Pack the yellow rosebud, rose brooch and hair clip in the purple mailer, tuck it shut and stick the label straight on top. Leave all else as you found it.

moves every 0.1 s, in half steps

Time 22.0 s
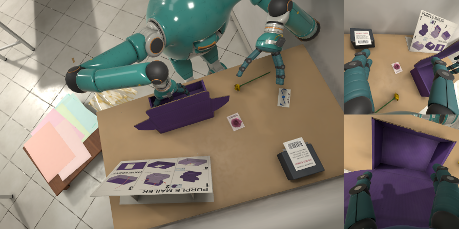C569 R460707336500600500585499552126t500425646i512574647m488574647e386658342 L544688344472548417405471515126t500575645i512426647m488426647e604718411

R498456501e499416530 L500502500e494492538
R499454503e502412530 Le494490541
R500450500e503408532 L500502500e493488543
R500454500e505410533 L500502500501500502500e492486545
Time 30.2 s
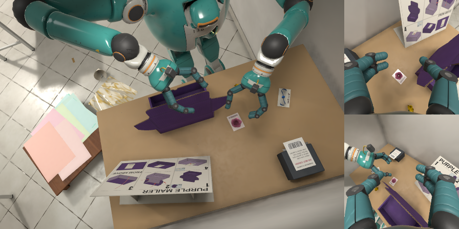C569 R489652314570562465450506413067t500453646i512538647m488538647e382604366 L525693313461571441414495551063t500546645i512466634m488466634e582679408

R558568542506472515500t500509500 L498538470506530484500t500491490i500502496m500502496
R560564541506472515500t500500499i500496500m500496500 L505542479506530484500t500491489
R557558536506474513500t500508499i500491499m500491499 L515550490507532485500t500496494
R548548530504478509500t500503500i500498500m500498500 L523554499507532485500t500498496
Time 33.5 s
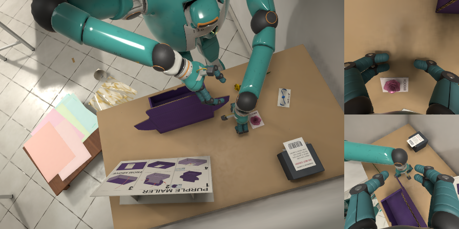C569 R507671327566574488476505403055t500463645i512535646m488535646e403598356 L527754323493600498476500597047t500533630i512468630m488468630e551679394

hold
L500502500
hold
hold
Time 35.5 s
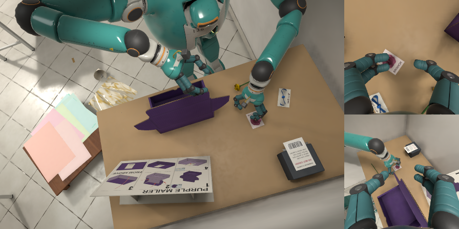C569 R494660331573565479478493403055t500463645i512535646m488535646e381607364 L537740328486593465423511562047t500533630i512468630m488468630e581688413

L513496508494466509500
L516496509497466507500
L518496509500466507500
L520492508500466507500e512506514
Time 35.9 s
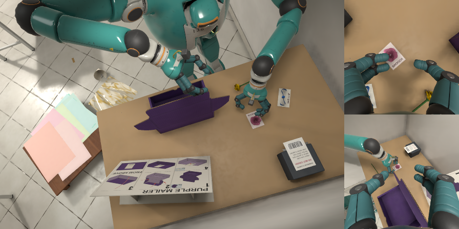C569 R494660331573565479478493403055t500463645i512535646m488535646e381607364 L541739330490591460409508540047t500533630i512468630m488468630e583691417

L524490510500466507500
L527488511503466508500
L526486509505470507500
L525484507505474507500
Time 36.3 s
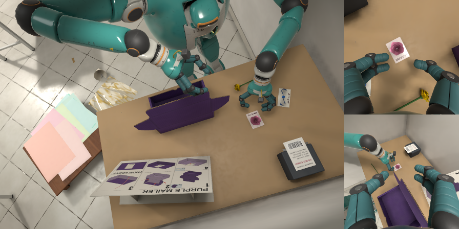C569 R494660331573565479478493403055t500463645i512535646m488535646e381608363 L546736332495591460402502518047t500533630i512468630m488468630e585692420

L519488506503482505500
L512492504504488502500
L507496503
hold
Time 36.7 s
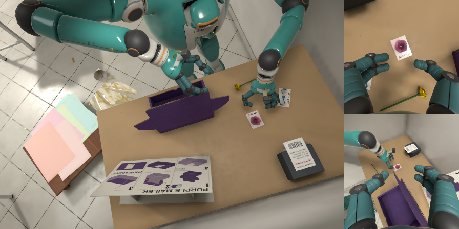C569 R494660331573565479478493403055t500463645i512535646m488535646e381608363 L549734333496592461401500510047t500533630i512468630m488468630e586692420

L500500500
hold
L499502498
L499504496503500501500
L498510489509500499500
L496518481515500497500
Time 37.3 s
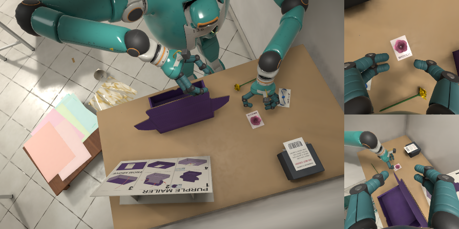C569 R494660331573565479478493403055t500463645i512535646m488535646e381608363 L548735332496593464401500510047t500533630i512468630m488468630e584691419

R500500500 L493526473522500497500
L493532468528500498500
L493536466529500497500
L493536468527500496500
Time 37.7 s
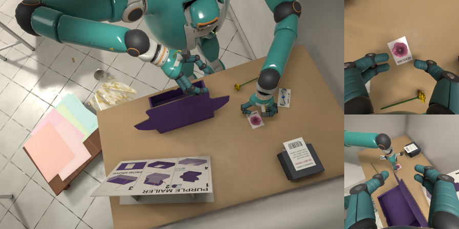C569 R494660331573565479478493403055t500463645i512535646m488535646e381608364 L547742326498598483401499510047t500533630i512468630m488468630e573686406

L494536477519500496500
L498536487511500498500
L501534494504500499500
L502530499502500499500
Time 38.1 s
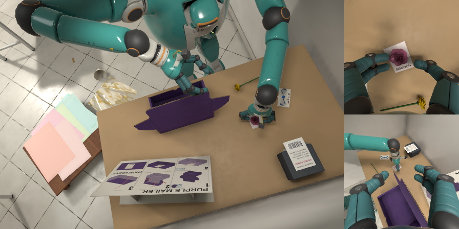C569 R494660331573565479478493403055t500463645i512535646m488535646e381608364 L546750323499600493401499511047t500533630i512468630m488468630e563683400

L502524499
L499518498
L500512500
L500506500
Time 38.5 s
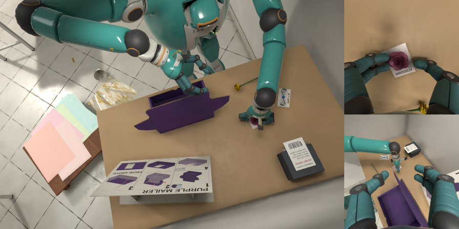C569 R494660331573565479478493403055t500463645i512535646m488535646e381608364 L546754322499600493401500511047t500533630i512468630m488468630e561684399

hold
hold
L500504500
L500508500
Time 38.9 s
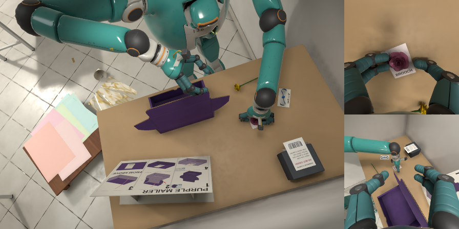C569 R494660331573565479478493403055t500463645i512535646m488535646e381608364 L546755322499600493401500511047t500533630i512468630m488468630e560684399

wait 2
Lm500500501
hold
L500502500
L500504500
L500508500
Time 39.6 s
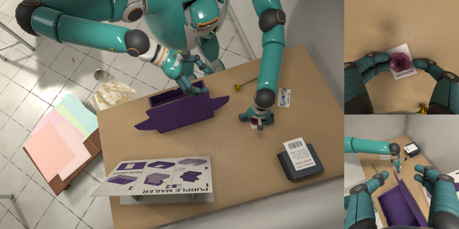C569 R494660331573565479478493403055t500463645i512535646m488535646e381608364 L546756323499600493401500511047t500533630i512468630m488468631e560685399

hold
hold
hold
L500502500t500496500i500505500m500505500
L500500500
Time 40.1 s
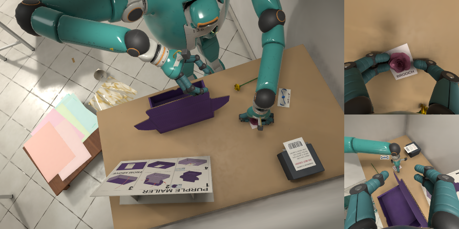C569 R494660331573565479478493403055t500463645i512535646m488535646e381608364 L547756323500600493401500511043t500531630i512470630m488471630e560685399

Lt500495500i500505500
L500500500t500495500i500505500m500504501
Lt500496500i500505501m500504501
Lt500502500i500505501m500500501
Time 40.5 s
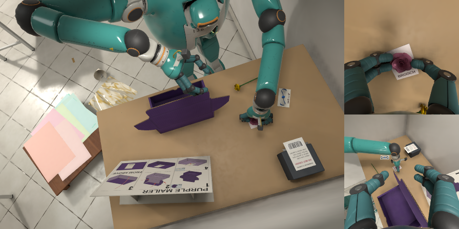C569 R494660331573565479478493403055t500463645i512535646m488535646e381608364 L546756323499600493401500511035t500527630i512476631m488474631e560685399

Li500505500m500499500
Lt500500499i500501499m500501499
Lt500497499i500501499m500503499
hold
Li500502499m500502500
hold
R498500501
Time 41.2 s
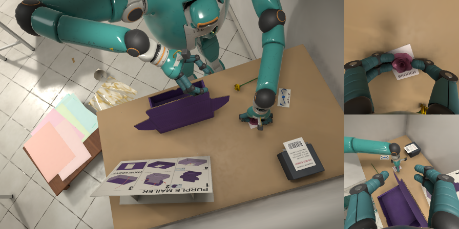C569 R494660331573565479478493403055t500463645i512535646m488535646e381608364 L546756323499600493401500511034t500528630i512478630m488475630e560685399

R490500507503496501500 L500498500m500502500
R479502515504494499500 L500492500
R460508523507490500500 L500482500
R445516533508484502500 L500468500
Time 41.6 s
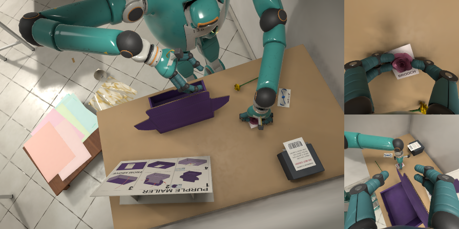C569 R488661335574565486484497401055t500463645i512535646m488535646e374618363 L547753323499600493401500511034t500528630i512478630m488475631e561684399

R434532541508478502500e437660500 L502456499t500497499
R429548542506474501500e449666514 L503448501498500501500i500502500m500503499
R436566537502470499500e461646532 L505452504497500502500e535486508
R448580531496468498500 L508460504496500501500t500497499
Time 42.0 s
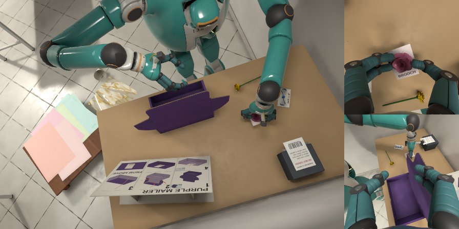C569 R474672344576565503504499400055t500463645i512535646m488535646e363651365 L547743323499600491401500511034t500528630i512478631m488475631e566681400

R467596523492470498500 L507482507498500501500
R485598517488470501500 L507488503497502502500
R504600512485472503500
R521600510485476506500 L500500500500500500500
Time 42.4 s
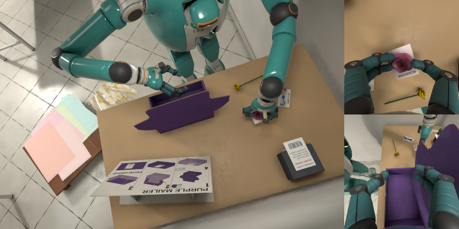C569 R473693348575565513525490404055t500463645i512535646m488535646e361667371 L548741324498599489401499511034t500528630i512479631m488475631e570682402

R537596511485480510500
R548588510486482512500e542520444
R562578513487486516500e560540432
R575572517489490520500e581558424
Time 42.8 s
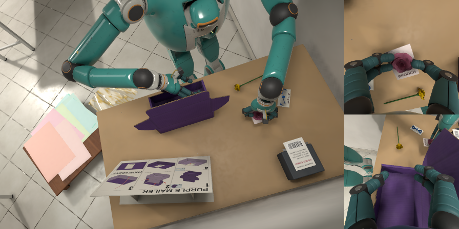C569 R484711351566573515538484409055t500463645i512535646m488535646e370673360 L548741323498599489401499511034t500528630i512479631m488475631e570682402

R582562521491492526500e606568422
R588552522492496527500e628572424
R595540525493500529500
R596536531496502532500 L501504502
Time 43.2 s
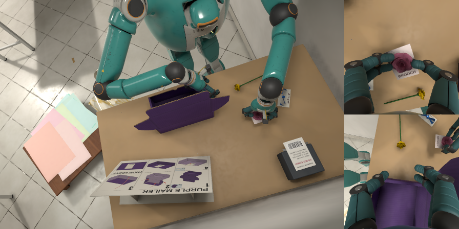C569 R503723356549586512544488411055t500463645i512535646m488535646e397687345 L548741324498599490401499511034t500528630i512479631m488475631e569682402

R599522531495502535500
R598516532498504536500
R589512531498504533500
R574508527499504527500
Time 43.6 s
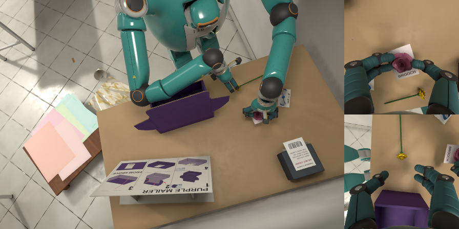C569 R522726363527596509544496410055t500463645i512535646m488535646e434691337 L549741323498599489401499511034t500528630i512479631m488475631e570682402

R552502520499504520500
R532502512499504513500
R515500504
R504500502501500502500
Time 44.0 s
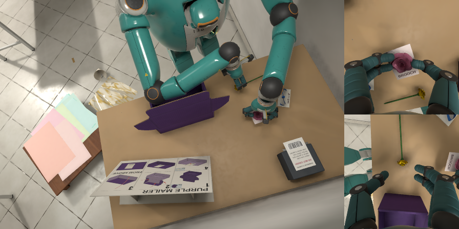C569 R528727365519598508542500409055t500463645i512535646m488535646e448689338 L548741323498599489401499511034t500528630i512479631m488475631e570682402

hold
R500500500
R500502500
R500512500
R503524501
